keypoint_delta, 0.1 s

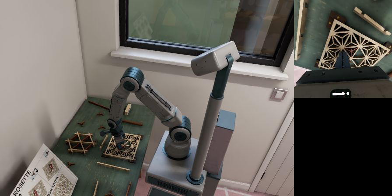R -119 1176 1061, 10 99 4, -33 0 94, 2. Base. Camera 2064, 3 59 80, 100 -5 0

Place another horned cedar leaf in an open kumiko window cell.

R498504501499500505502500496 B500500500
